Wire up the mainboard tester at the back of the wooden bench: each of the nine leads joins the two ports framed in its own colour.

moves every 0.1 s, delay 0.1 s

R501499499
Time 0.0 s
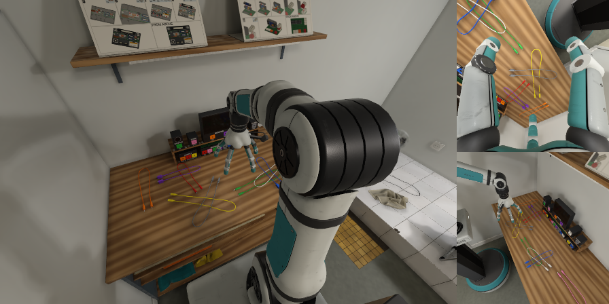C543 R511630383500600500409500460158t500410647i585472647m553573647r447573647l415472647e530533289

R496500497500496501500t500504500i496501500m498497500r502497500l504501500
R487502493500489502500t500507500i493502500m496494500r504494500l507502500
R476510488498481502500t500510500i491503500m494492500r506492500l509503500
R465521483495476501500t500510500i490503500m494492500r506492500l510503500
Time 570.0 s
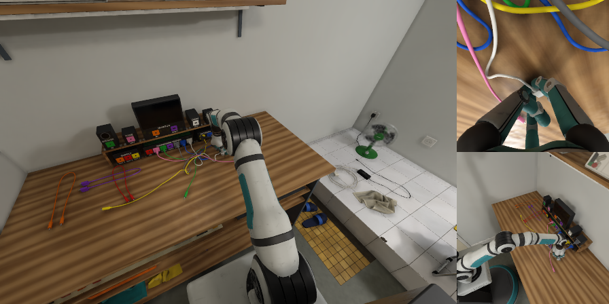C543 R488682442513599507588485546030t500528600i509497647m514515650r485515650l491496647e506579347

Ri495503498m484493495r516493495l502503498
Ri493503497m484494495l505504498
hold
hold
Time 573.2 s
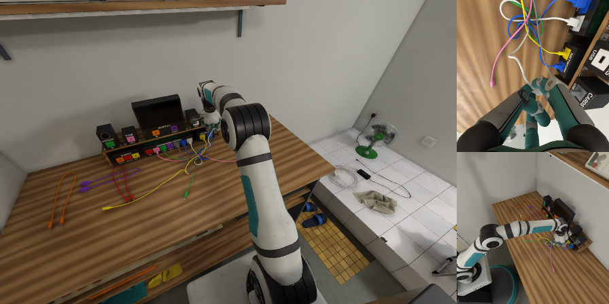C543 R475642444501597523534478592028t500528600i510497646m514513652r486513652l492497647e507562334

R488480505504479499500
R487481505505479498500
R487482506505480497500
R487484507505480497500
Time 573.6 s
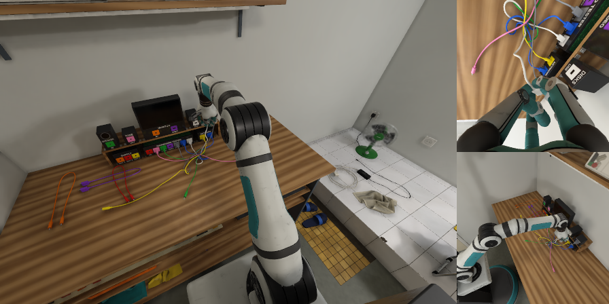C543 R470635446495596528507473596028t500528600i510497646m514513652r486513652l492497647e507561333

R487486508505480497500
R487488510506480497500
R488489512506480497500
R491493511505484498500
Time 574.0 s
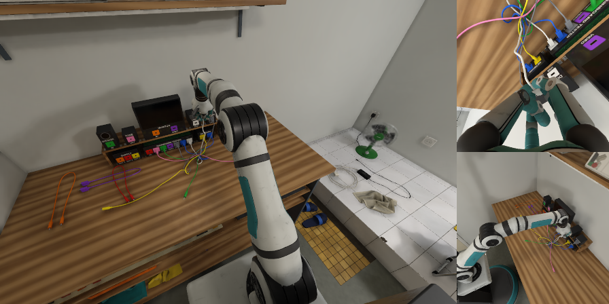C543 R463628450490594534473465590028t500528600i510497646m514513652r486513652l492497647e505562334

R494497509503490499500
R498498505502495499500
R500499502
hold
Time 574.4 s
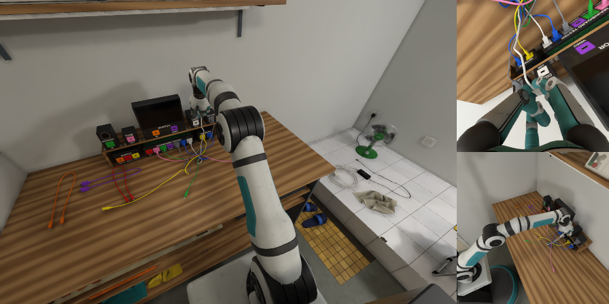C543 R460626454487592536458462582028t500528600i510497646m514513652r486513652l492497647e504565336

hold
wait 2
R502499499
hold
hold
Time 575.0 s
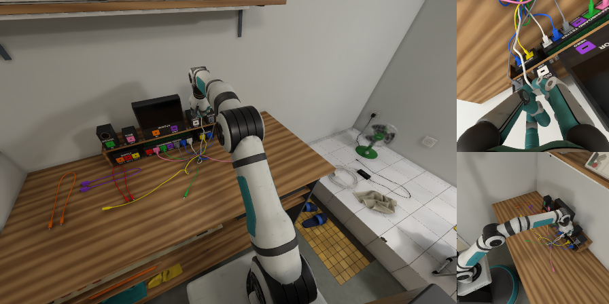C543 R460626454487592537457461582028t500528600i510497646m514513652r486513652l492497647e504565336

hold
hold
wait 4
R500511499500500501500
R499523499
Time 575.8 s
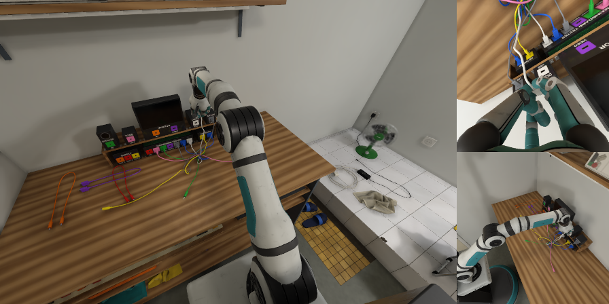C543 R460626454487592537457461582028t500528600i510497646m514513652r486513652l492497647e504565336

R497530499500500502500
R495529500
R495527502500499501500
R494523504500499501500
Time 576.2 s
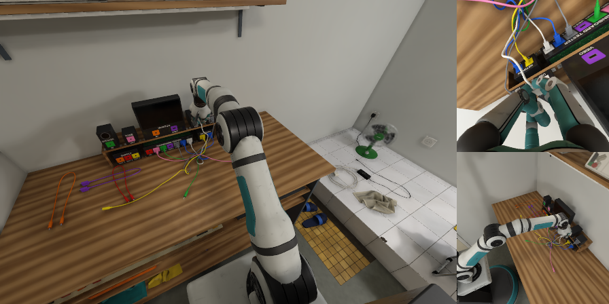C543 R458638455485592537458461582028t500528600i510497646m514513652r486513652l492497647e504566337

R495517506
R497510506
R498505505
R499502504
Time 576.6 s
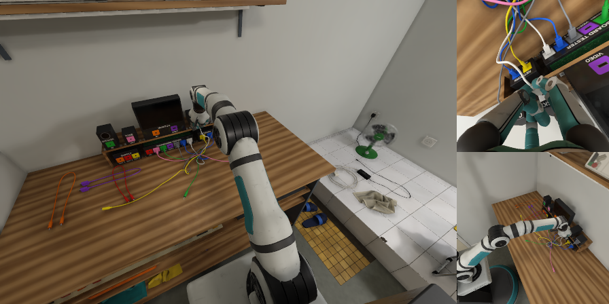C543 R456646457484592536458461582028t500528600i510497646m514513652r486513652l492497647e502571340

R499499503
hold
hold
hold
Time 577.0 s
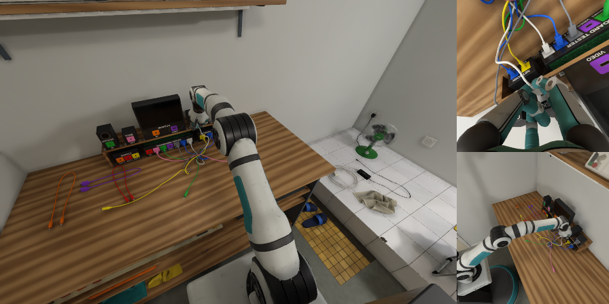C543 R455647458484592536458460581028t500528600i510497646m514513652r486513652l492497647e501573342

R501499500
hold
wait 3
R500500500
R500500501
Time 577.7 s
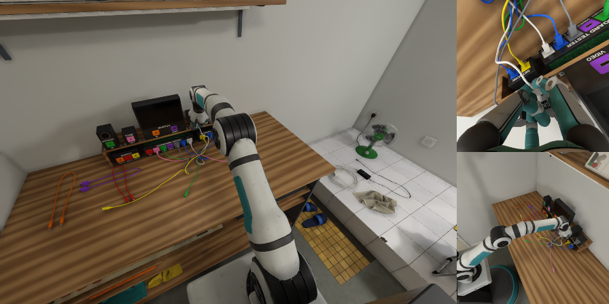C543 R455647459484592536458460581028t500528600i510497646m514513652r486513652l492497647e501573342

R500500501
R500499501
R500499502
R500498502
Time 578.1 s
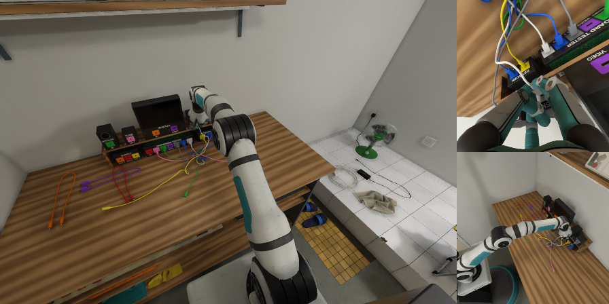C543 R454647459484592536458460581028t500528600i510497646m514513652r486513652l492497647e501574342

R500499502
R500499501
R500499501i497501500l501501500
R500499501i495502500l501503500
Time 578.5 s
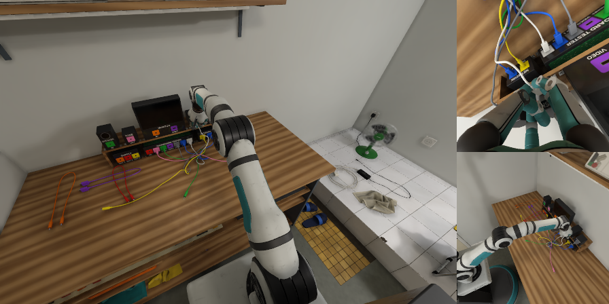C543 R454647460484592536458461581027t500528600i510497646m514513652r486512652l492496647e501575343

R500499501i491504498l502504499
Ri490505497l504506498
Ri489507495m485497495l506507496
Ri489508493l509508495
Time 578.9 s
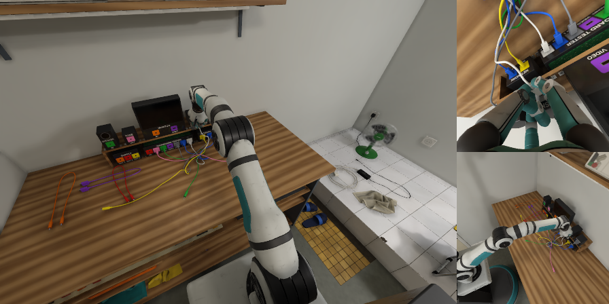C543 R454647460484592536458461582027t500528600i508496649m513512652r486512652l490496648e501576344

hold
hold
R499497501i500501498l503500498
Ri504500499l506500496
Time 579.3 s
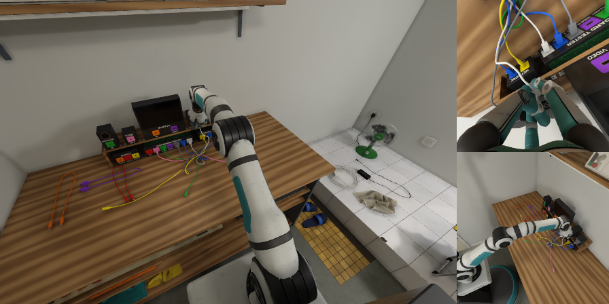C543 R454647460484592536458461582028t500528600i508497648m513512652r485513652l490498649e500576344

R499496502i507499500l507500495
R499496502i504501498r515497495l508502493
R499497502i499503497m484497495r514499496l508504493
R499497502i494506496r512501497l507507494
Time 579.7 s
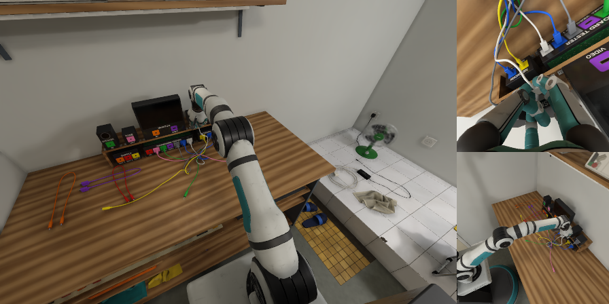C543 R453647461484592536458461582026t500528600i513495648m515512652r487510651l493495646e500577344

R499498503
R498498504
R498498505i492503499l499505503
R498498505i489504498l501509501
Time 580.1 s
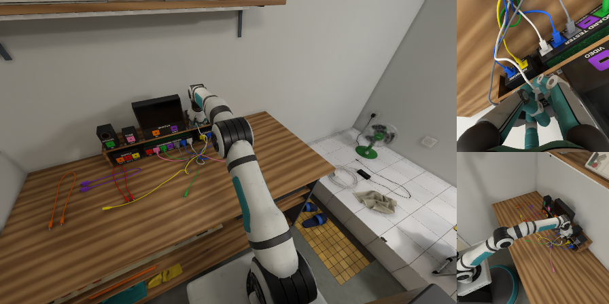C543 R455647456484592536457461582026t500528600i512496647m515511652r487510651l493494645e503579340

R499498505l503513500
Ri488507496r514501497l502516499
R499496502501500501500i486509493m486498496r515500496l504517496
Ri485510490r515499496l505518493
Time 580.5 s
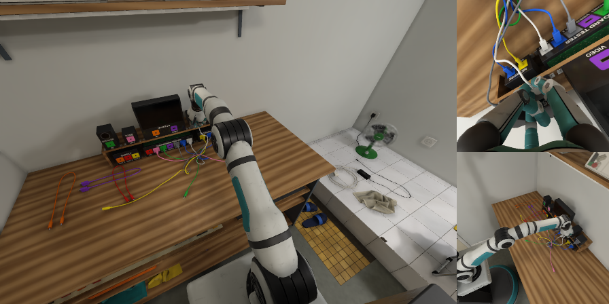C543 R453647462484592535457462582027t500528600i509495649m513511652r485511651l491496649e499579346

hold
R499497504
hold
R500498502i500500497l503500497
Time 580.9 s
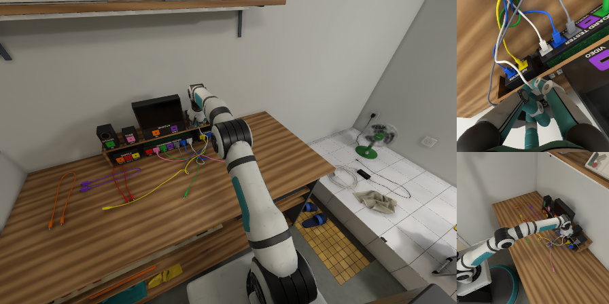C543 R455647457484592535457462582028t500528600i508497649m513513652r485513652l490498649e502580341

R501499500i504499499l503499496
R502499499i506498499
R503499496i501500498l506501495
R503499494i498502497l508503494
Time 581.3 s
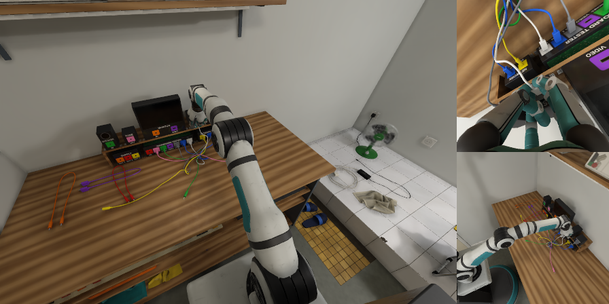C543 R453647462484592536458461582027t500528600i512496647m513512652r486512652l490496647e500578345

R503499494i496502499m485496495r514498496l509504495
R503498495
hold
hold
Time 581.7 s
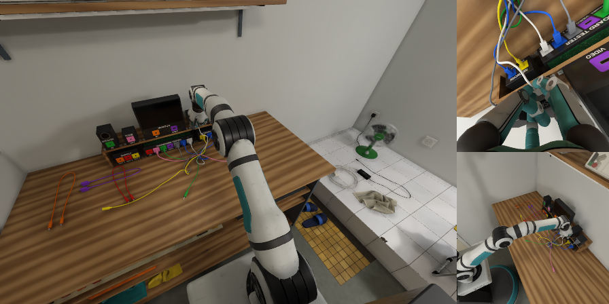C543 R454647460483592536458460581031t500528600i511498647m514516653r486515653l492498645e501575343

Ri496499500l500498502
Ri507497500m498505499r498502500l491496501
Ri511495500m504512500r494510500l489495501
Rm503513500r495511500l489495501
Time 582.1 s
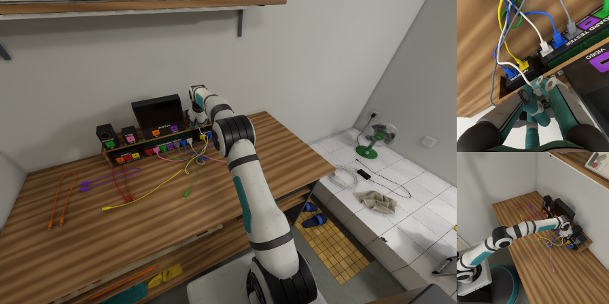C543 R454647460484592536458461582034t500528600i512497647m514518653r484517653l489497646e501575343

Ri510496500m503512499r496512499l489496500
Ri504499500m507510498r499504498l494498499
Ri501500500m505503498r501499497l497500500
Ri499500500m502497497r502496496
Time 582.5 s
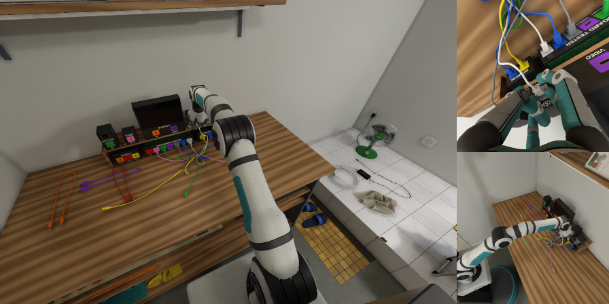C543 R454647460484592536458461582048t500528600i522493647m519530652r481527652l478493646e501575343

Rm502495496r502496497l501500501
Rm500493496l501500500
Rm497494496r500499499
Rm496498499r500500499
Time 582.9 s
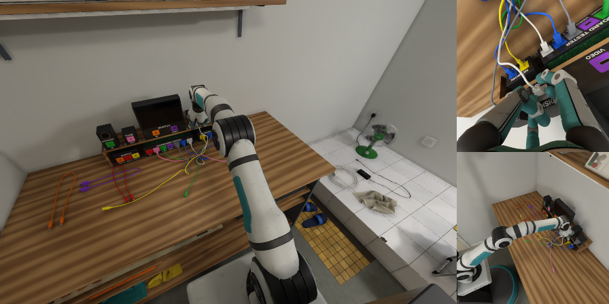C543 R454647460484592536458461582043t500528600i522493647m520524647r483523648l478493647e501575343

R501499499r500500499
hold
R501498499
R502494497
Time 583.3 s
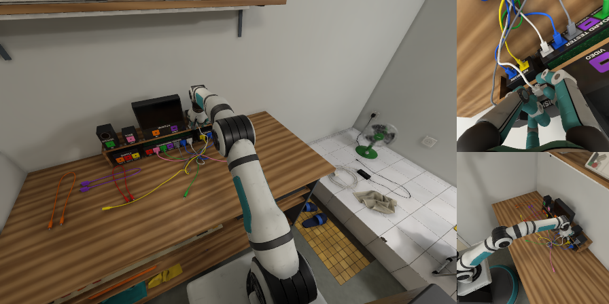C543 R454647460484592536458461582040t500528600i521493647m517523647r483523647l479493647e501575343

R503489495
R504482493
R505477491
R507473487
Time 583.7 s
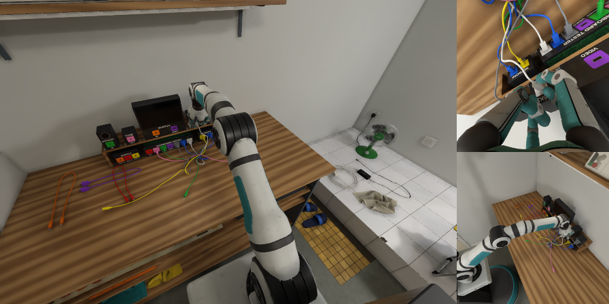C543 R455641458484592536458460582040t500528600i521493647m517523647r483523647l479493647e502572341

R508474485
R506482490
R503494496
hold
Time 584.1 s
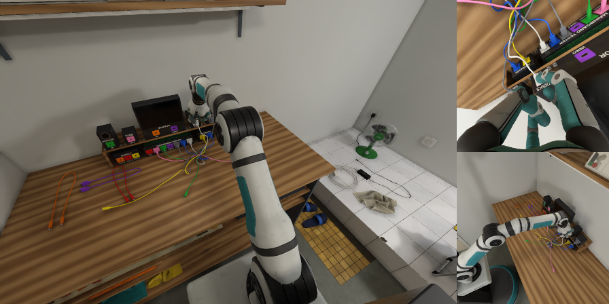C543 R457633454483592536458460581040t500528600i521493647m517523647r483523647l479493647e504565336

hold
R501498499
B500507500
B499518500
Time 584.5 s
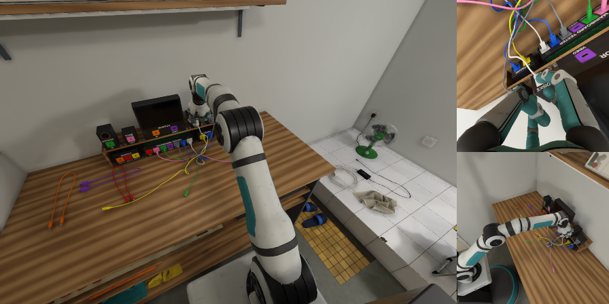C543 R457633453484592536458461582040t500528600i521493647m517523647r483523647l479493647e504565336

B499532500
B499543500
B499553500
B498559500
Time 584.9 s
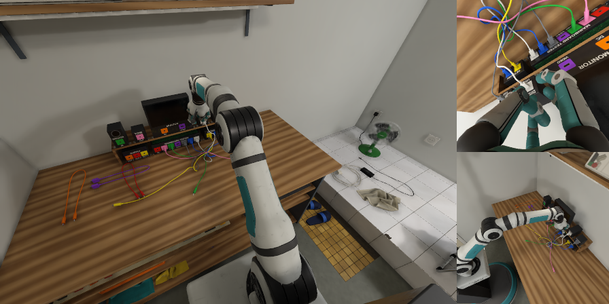C543 R456629450484592536459461582040t500528600i521493647m517523647r483523647l479493647e501561332

B498563500
B498563500
B498561500
B498556500
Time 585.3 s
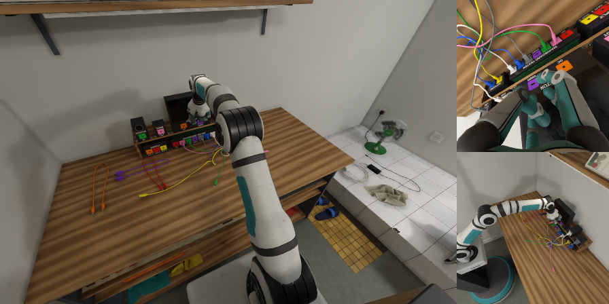C542 R457628456484592536457461581040t500528600i521493647m517523647r483523647l479493647e507560341

B498549500
B499539501
B499528501
B499515500
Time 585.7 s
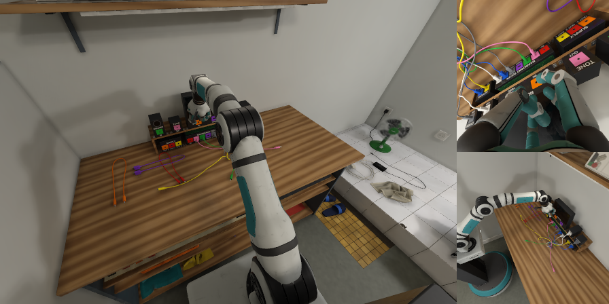C543 R459631455484592536458461582040t500528600i521493647m517523647r483523647l479493647e507563339

hold
hold
hold
hold
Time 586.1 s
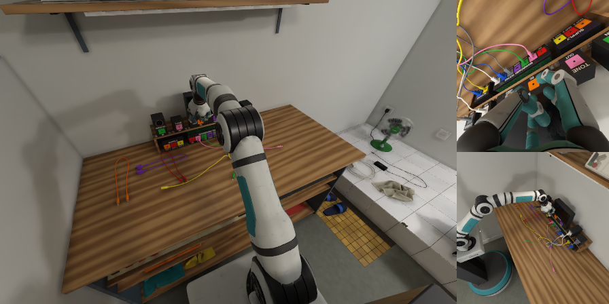C543 R459632456484592536458461582040t500528600i521493647m517523647r483523647l479493647e505564338

hold
hold
hold
hold
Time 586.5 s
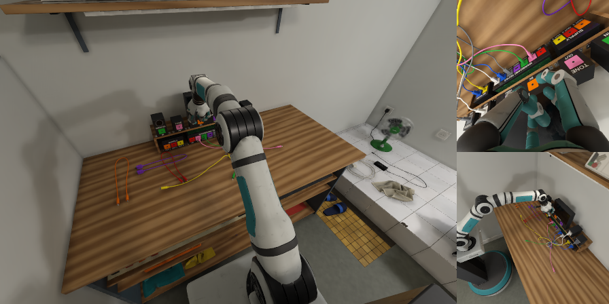C543 R458632456484592536458461582040t500528600i521493647m517523647r483523647l479493647e505564338

R502491486499499500500
R500484472499497499500
R488483459498489498500
R474492453496480497500
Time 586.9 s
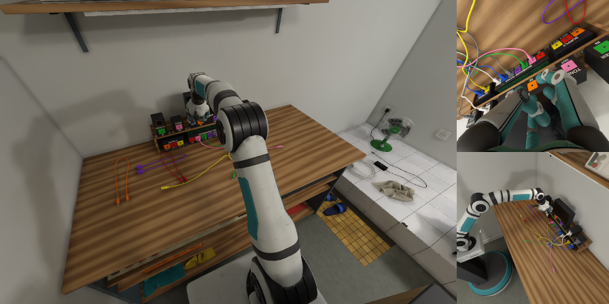C543 R458628448483592535455462580040t500528600i521493647m517523647r483523647l479493647e506559333

R462502455495474497500
R457509459495472497500
R454515463496471497500
R453518466496471498500
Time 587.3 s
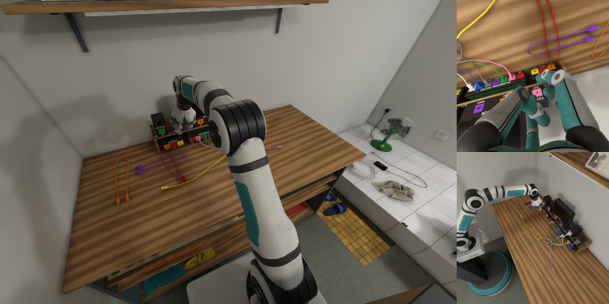C543 R446628431478595523429468563040t500528600i521493647m517523647r483523647l479493647e505553327

R452520469496472500500
R452522472497472501500
R452525475498473501500
R452528477499473502500
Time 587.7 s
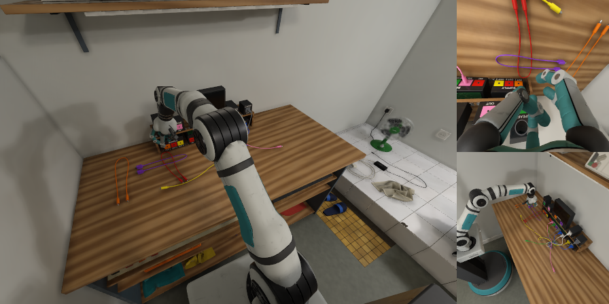C543 R419639416473596506407472524040t500528600i521493647m517523647r483523647l479493647e494560329

R452531480499474503500
R453533483499475503500
R455538489500478504500
R459540495501482505500
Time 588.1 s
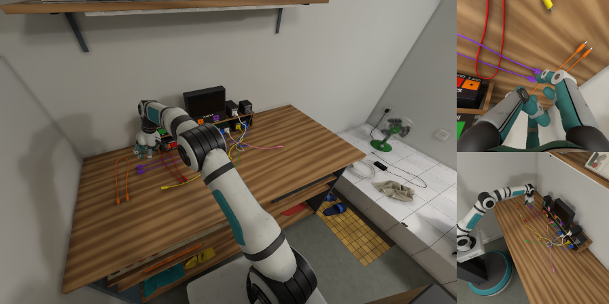C543 R398654408470595493405469488040t500528600i521493647m517523647r483523647l479493647e482574334

R472534501502490504500
R485525505
R495511504501500501500
R500503501
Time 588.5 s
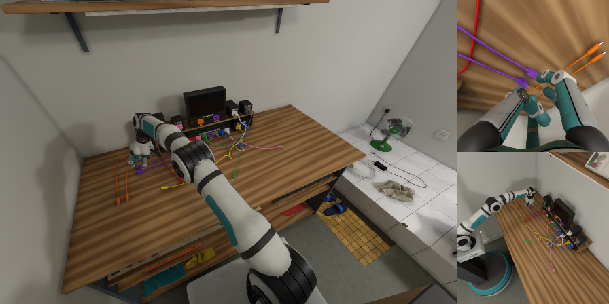C543 R387667408468594491409466476040t500528600i521493647m517523647r483523647l479493647e474591338

hold
R502499500500500501500
hold
hold
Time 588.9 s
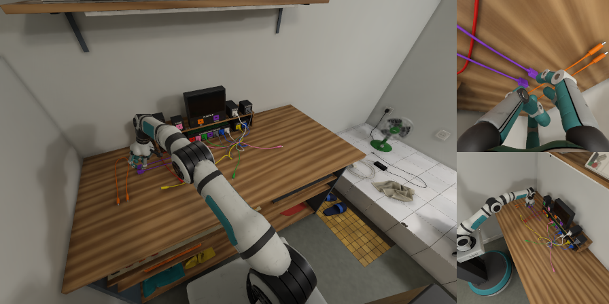C543 R387668409467594491409466476040t500528600i521493647m517523647r483523647l479493647e474592338

Ri513496500m497495500r506492499l487496500
R501498499i515495501r507490500l485495501
Ri526491506m497496500r508490500l474491506
Ri526491504l474491504
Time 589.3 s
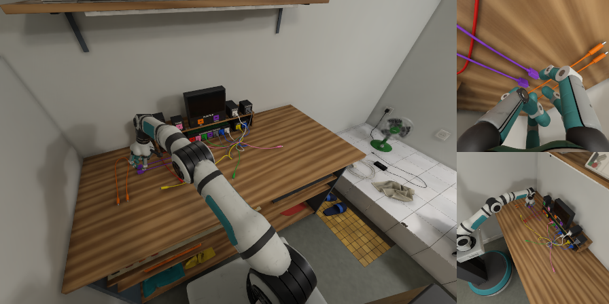C543 R387668409467594491409466476032t500528600i532490647m514519647r488516647l468490647e474592338

Ri526491502l474491502
Ri527491498l473491498
Ri527491496l473491496
Ri527492494l473492494
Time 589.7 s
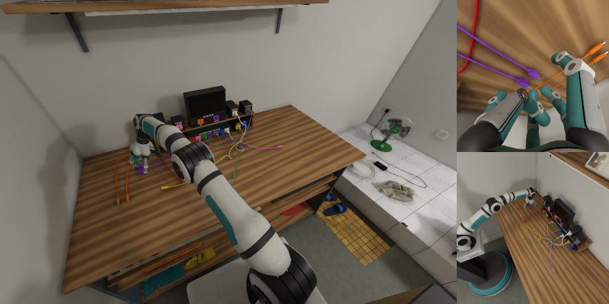C543 R387668409467594491409466476027t500528600i560480651m513518647r492512647l440480651e474592338

Ri526492491l474492491
Ri526492488l474492488
Ri524492486l476492486
Ri520493487l480493487
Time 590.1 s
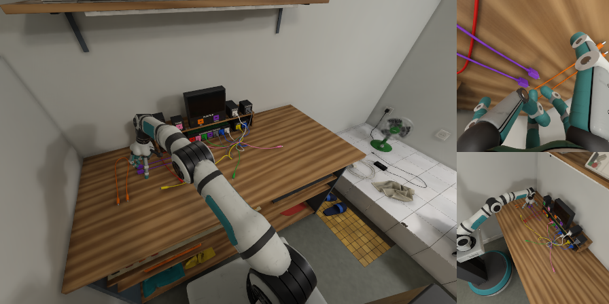C543 R387668409467594491409466476027t500528600i596469641m513518647r492512647l405469641e474592338

R501500500500499500500
R500504503500495500500i506498495l494498495
R499510506500491500500
R498512508501489500500l499500499
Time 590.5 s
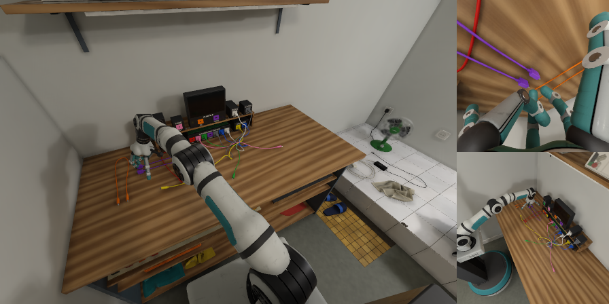C543 R386669410468594489411466471027t500528600i611464630m513518647r492512647l389464630e473595340

R499510506501490500500
R501505502
hold
R503497498500500501500
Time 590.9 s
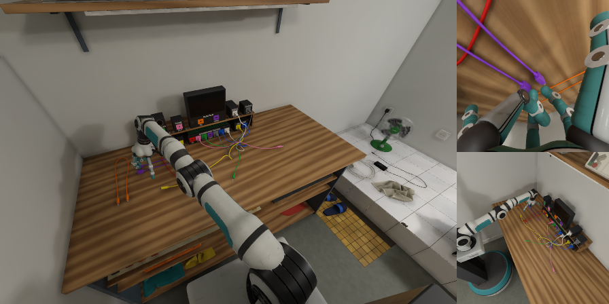C542 R388669411469594486415466461027t500528600i611464629m513518647r492512647l388464629e474612342

R503498498e499504502
R502498499
hold
hold
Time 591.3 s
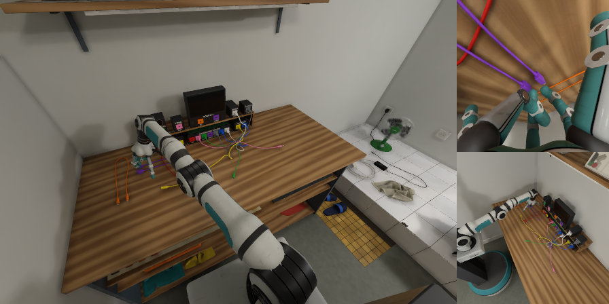C542 R388669411469594486415466461027t500528600i611464629m513518647r492512647l388464629e474612343

R501499500502499501500
R501501499504499502500
R502501498506499503500
R504500497506499503500
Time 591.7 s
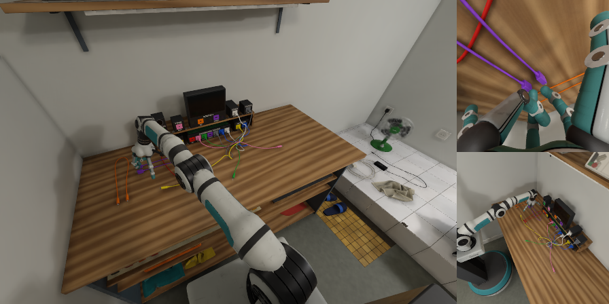C542 R387670411468594488416466459027t500528600i611464629m513518647r492512647l388464629e475605342

R503503498505499502500
R502505499
R501506499
R501506500
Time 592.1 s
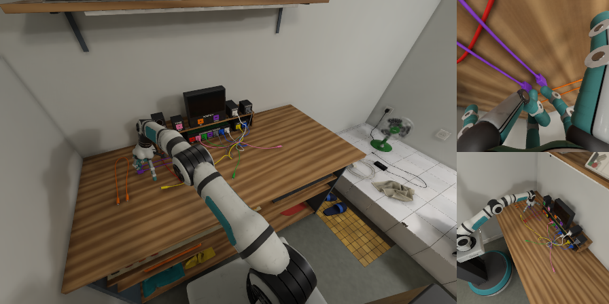C542 R388671411465594494417466455027t500528600i611464629m513518647r492512647l388464629e476593340

R502505497499500500500
R505504492497500499500
R507504489496500498500m501499500
R507502489495500497500m502499501
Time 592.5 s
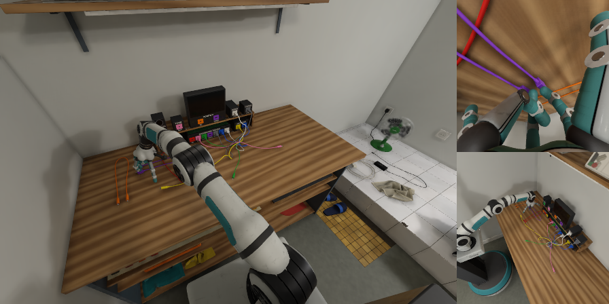C542 R389673409466594491417466456027t500528600i611464629m512519646r492512647l388464629e476593340

R506500489496500497500m503499501
R506500488497500498500
R506500489497500499500m500500499
R504502494m499500500
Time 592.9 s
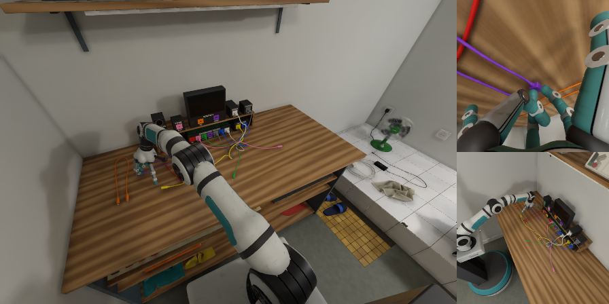C542 R391674405469594487416466458027t500528600i611464629m514518647r492512647l388464629e476591339

R501504501
R497505509
R496506511r497500500
R498506507r492499501
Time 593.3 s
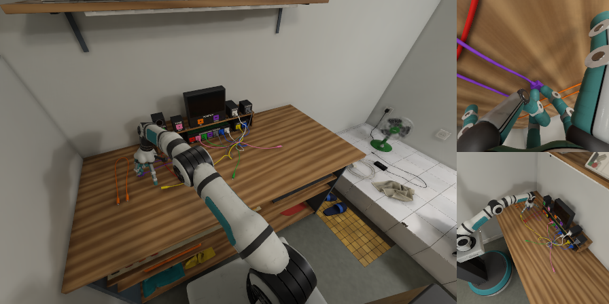C543 R388677404469594485416465459026t500528600i611464629m514518647r497512645l388464629e474596338

Rm498501499r489500502
Rm494501499r497500501
Rm492501498r502501500
R501502500m489500499r505501500
